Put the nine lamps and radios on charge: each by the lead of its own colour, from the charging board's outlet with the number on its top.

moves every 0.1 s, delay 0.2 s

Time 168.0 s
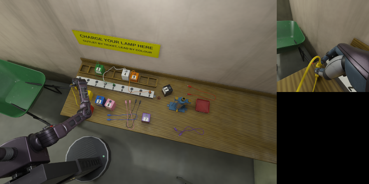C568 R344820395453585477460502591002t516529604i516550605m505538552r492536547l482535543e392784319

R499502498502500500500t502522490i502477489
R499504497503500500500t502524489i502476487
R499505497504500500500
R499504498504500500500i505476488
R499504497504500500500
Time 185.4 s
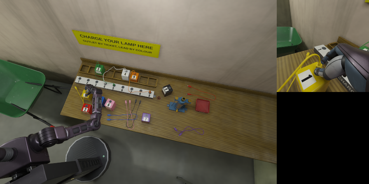C568 R375819381447584488460488591002t517529604i515549606m505538552r492536547l482535543e411785300

R498506498t499524490i503475487
R498508498500500500500t500525489
R499509498501500500500i504474486
R499510498t500524489
R499510498
R499512498500500500500
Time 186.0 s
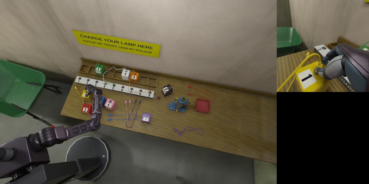C568 R375820381446584489460486591002t516530604i514549605m505538552r492536547l482535543e410786299

Rt498522490
Rt499524489i505474487
hold
hold
R498505498499500499500t499512496i502486495
R497500498500500500500t499500500i499500500
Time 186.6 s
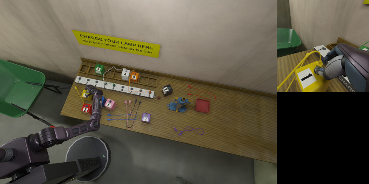C568 R375821381445583491461484591000t518531603i514551605m505538552r492536547l482535543e409786299

R497499498t500497500i500502500
Rt500496500i500503500
Rt499491500i500508499m500500502r500500501l500500501
Rt497490500m500499506r500499505l501498502
Rt496493501i499505500m500499507r500499504l500498504
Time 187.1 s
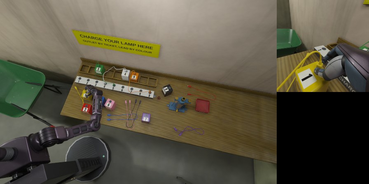C568 R375821381445583491461484591007t517526604i513555606m505538553r492536547l482535543e410786298

Rm500499506l500499503
R501494500m500500505r500498503l500500502
R505483501500501500500t499500500i500499500m500500502r500498503l500500501
R505470503500505499500m500500502l500500501
R500458505499511499500r500500502l500500501
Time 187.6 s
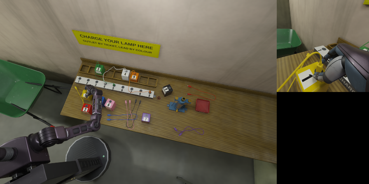C568 R376816381445583491462484591016t513519605i512560606m505536561r492533553l482533547e411785298

R492455505498516499500r500501502l501500503
R485457506498519500500e505497499
R478467508498519500500
R472476510498519500500
R467486512498519500500
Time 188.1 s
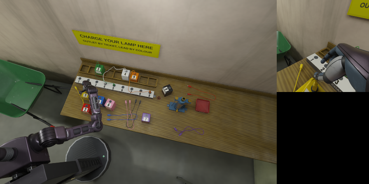C568 R372799384446584503485487598016t513519604i513560605m505536562r492534555l482533550e415783297

R463493514498520500500
R462499514497520500500
R462503514497520501500
R467511512498520501500
R474520509499519500500
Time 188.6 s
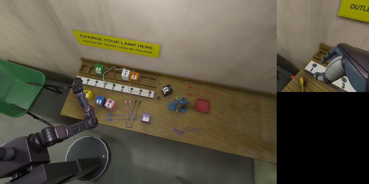C568 R355796391449584517518492598016t513519604i513560605m505536562r492534556l483533550e401789305

R481529506498519500500
R485534504498520501500
R488538503498520501500
R489540502498519501500
R490541502498519500500
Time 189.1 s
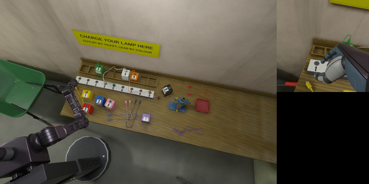C568 R345810395455584530550496587016t513519604i513560605m505536562r492534556l483533550e381798303

R490543502498520501500e466506493
R491541501499518501500e477502499
R492538501499516501500e488499504
R494531501499513500500e497497508
R496524501499509500500e501496509
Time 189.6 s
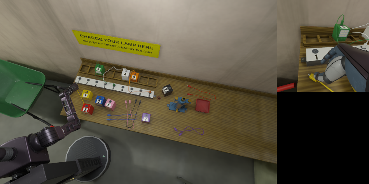C568 R341830396465585539574499568016t513519604i513560605m505536562r492534556l483533550e367800301

R498516500500505500500e503497506
R499507499
hold
hold
hold
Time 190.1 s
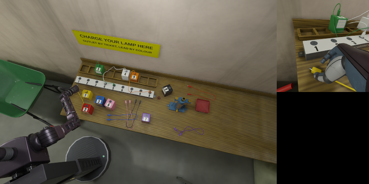C568 R340837397468585542579500561016t513519604i513560605m505536562r492534556l483533550e368799303

hold
R500500500
hold
R500499499
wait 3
R499505500500499500500
R499510501
R499513502500498500500
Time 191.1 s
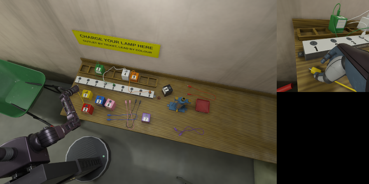C568 R340838397468585542579500561016t513519604i513560605m505536562r492534556l483533550e368799303

R499514502
R500511500
R500507499
hold
R499501499
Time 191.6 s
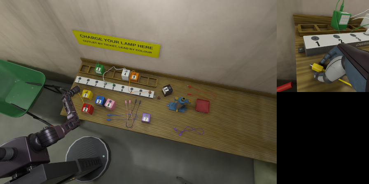C568 R340844398467585541578500563016t513519604i513560605m505536562r492534556l483533550e367799304

Rt499505500i500494500
hold
hold
Rt499504500i500494500
Rt500504500i501494500
Rt500504500i501494500
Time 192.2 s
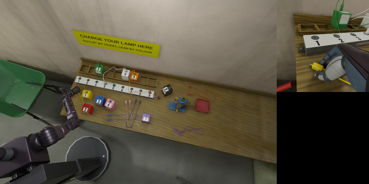C568 R340844397467585541578500563010t513523605i513555606m505536562r492534556l483533550e367799304

Rt500505500i501493500
Rt499502500i500497500
Rt500509497i501491496r500500499l500500499
Rt501516494i503484493m500500498r500500497l500500498
Rt501522491i504479490m500500497
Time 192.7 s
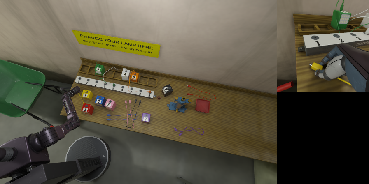C568 R340844397467585541578500563004t514526605i513549606m505536562r492534555l482533550e367799304

Ri503481491l500500498
Ri503480491m500500497r500500498l501500498
Rm500500497r500500498
Rr500500498l500500498
hold
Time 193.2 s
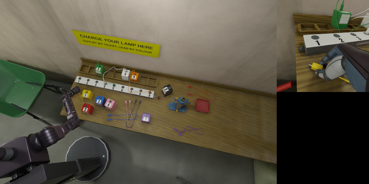C568 R340844397467585541578500563002t514527604i514548605m505536558r492534552l483533547e367799304

Rm500500497r500500498l500500498
R500495500500499499500
R500486500499496498500
R500477502498492496500t502517494i503482492m500501498r499501498l500501499
R500475502497487493500t502511497i502488496l500501499
R499477503498484491500t502509498i501490497
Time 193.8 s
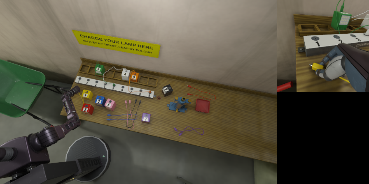C568 R340841398467586539576499565002t513528604i513548605m506536554r492533549l483533545e369799305

R499480503498483490500i497490496m500501499r500501499l500501499
R500482503498483490500
R500483503498482490500t502510497r500501499e520489513
R500483503499483490500e520489512
R500484503500483490500
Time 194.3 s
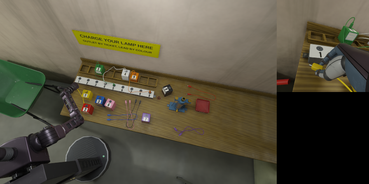C568 R340831399472592528555491583004t513526605i513548605m506538552r492535547l482535543e377795310

R499484503500483490500
R499485503501483489500
R499485503501484489500
R500485503502484489500
R500486503502484488500
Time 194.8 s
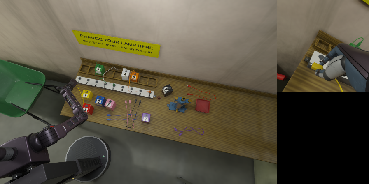C568 R341824401483596522526483595004t514526605i513548605m506538552r492535547l482535543e385790315

R500487503503484487500
R500488504503486487500
R500489504503487486500
R500491505504488485500
R500493506504490484500
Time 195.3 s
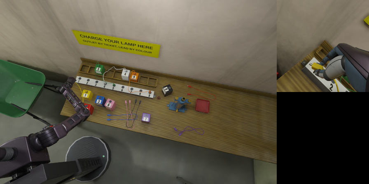C568 R342818403498597523497477597004t514526605i513548605m506538552r492535547l482535543e389784320

R500495507504492483500
R500497508504495481500
R500500509504497480500
R500501510505498481500
R501501512505500481500
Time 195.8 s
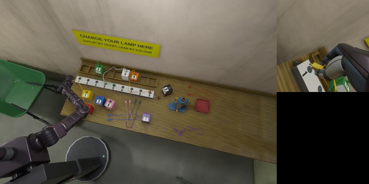C568 R343815407522592531476474593004t514526605i513548605m506538552r492535547l482535543e386782324

R502501513506502481500
R502502514504502481500
R502504514502501481500
R502506513500498481500
R502509510498494482500
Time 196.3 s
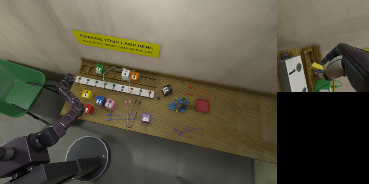C568 R344816414550578538468476592004t514526605i513548605m506538552r492535547l482535543e376780328

R502511507497491483500
R502512506496490483500
R501513505496490485500
R500513503497491487500
R500515502498493490500
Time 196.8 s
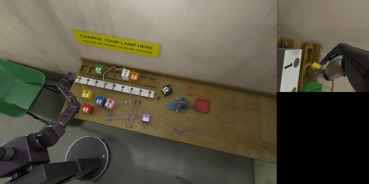C568 R346821419567561543452491587004t514526605i513548605m506538552r492535547l482535543e370778331

R500517500499496493500
R500514500500498497500
R499507499500499499500
hold
hold
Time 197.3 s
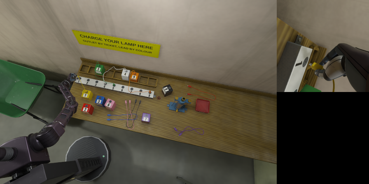C568 R346828421570553547444500583004t514526605i513548605m506538552r492535547l482535543e366779331

R499501498503500497500
R499504498506500494500
R498505498505500494500
R499504499503500497500
R500504499502500500500
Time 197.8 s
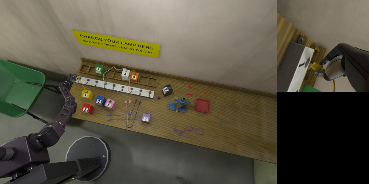C568 R346829421573547550444499583004t514526605i513548605m506538552r492535547l482535543e363779330

R500505498502500502500
R500505498503500502500
R501507498503500502500t501513496i502489496r500501500
Rt501515495i502487495
Rt502517494i503485494
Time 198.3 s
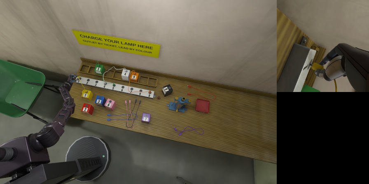C568 R346831420573545552444495583004t513527605i513548605m506538552r492535547l482535543e361780329

Rt503518493i503482492
R500502498500500500500t504520492i504480491
Ri501478490
hold
Rt504519493
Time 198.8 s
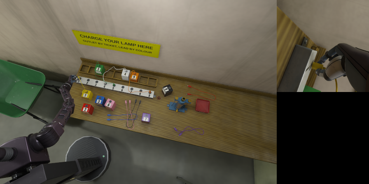C568 R346832421572545553444493583002t513529604i517549606m506538552r492536547l482535543e361780329

R500500498t503514495i502484493
R499499499500500500500t501505498i500494498
R498498499t500499500i500501500
Rt499497500i499503500
R498498499t500496500i500505500
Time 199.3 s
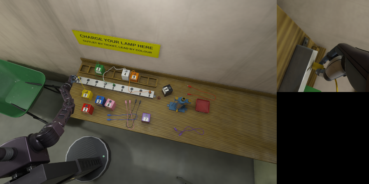C568 R346832421572545553444493583004t513528604i514550606m506538552r492536547l482535543e361780329

Rt500491500i499511499m500499504r500500501l500499501
Ri499508499m500499505r500498505l500498505
Rt500496500r500499504l500499504
Ri499501500m500500505
R495495496499498500500m500500505r500498503l500500501
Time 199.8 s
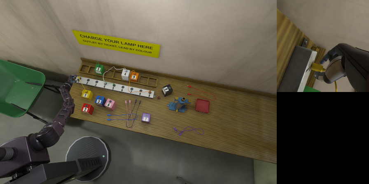C568 R346832421572545553444493583017t512519604i513560605m506537556r492535550l482533546e361780329

R487488489496495500500r500498503l500500501
R482476481492494500500r500499504e533499500
R483462474489494499500i500499500m500500501r500500502l501500501
R491453470488495498500r500501501l501499502
R502449469490498498500
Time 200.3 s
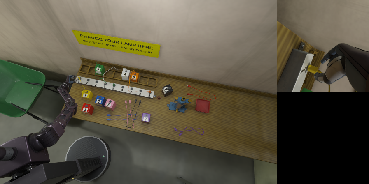C568 R340823414568550553438501579017t512519604i513560605m506537562r492533555l482533548e371780329

R509455475493500498500l500500501
R509468483495501498500l500500501
R508480490497502498500
R506486493
R498483495500499500500e494515489
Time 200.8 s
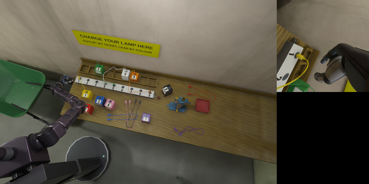C568 R342806404569554549437511577017t512519604i513560605m506537562r492534555l482533550e384776330

R502484494499500499500e476539471
R509487492499502499500e471543466
R516488490498503498500e477531471
R523478486499499497500e478527470
R533471482499494495500e474527465
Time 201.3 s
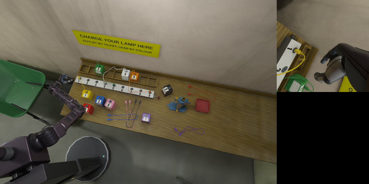C568 R345799402570554547438513577017t512519604i513560605m506537562r492534555l482533550e376788320

R541479483501489494500e494523465
R543492486503484494500e527512471
R544502490504481495500e559502473
R546506489503481497500e573492472
R549503483501484501500e571485469
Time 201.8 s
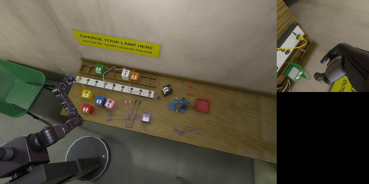C568 R362791395564549559427518566017t512519604i513560605m506537562r492534555l482533550e382797304

R550499475498488505500e564481465
R550502470495489505500e558477461
R548511468492489502500e552474458
R544523469492487499500e545471458
R540530470492484497500e539468462
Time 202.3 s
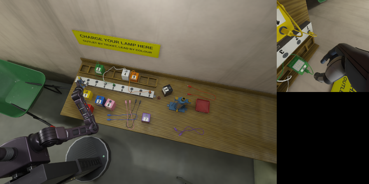C568 R387793386546552572412516545017t512519604i513560605m506537562r492534555l482533550e414787287

R533530475493482498500e535466471
R526524480493481500500e529466483
R515514489495484504500e519474495
R506505496496489506500e510484502
R500501499498494504500e505493504
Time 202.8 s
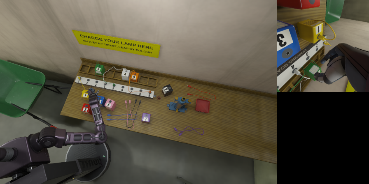C568 R404806374526560576404522516017t512519604i513560605m506537562r492534555l482533550e430772275

hold
hold
hold
hold
hold
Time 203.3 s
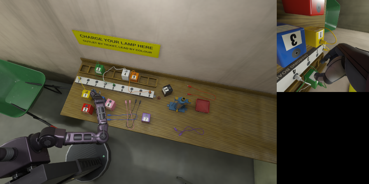C568 R405806374517563576402517508017t512519604i513560605m506537562r492534555l482533550e431770276

hold
R498500501
hold
R498500500
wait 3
B498497500
B492490500
B483480500
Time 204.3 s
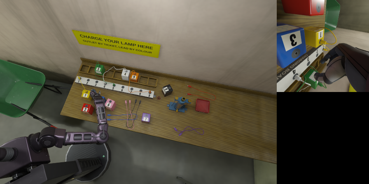C568 R404806374517563576402517508017t512519604i513560605m506537562r492534555l482533550e432770276

B474470499
R504500498500500501500 B467461499
B462455499
B459451500
B459451500
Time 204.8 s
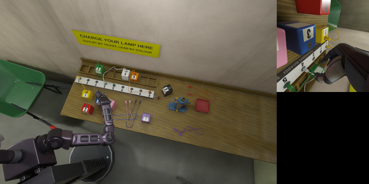C568 R423807370518563575402517508017t512519604i513560605m506537562r492534555l482533550e453770271

B460452500
B464456499
B469462499
B476471500
B484481500
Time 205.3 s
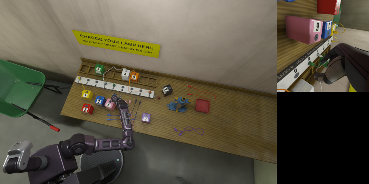C568 R455807363517563576402517508017t512519604i513560605m506537562r492534555l482533550e483770265

B492491500
hold
hold
hold
hold
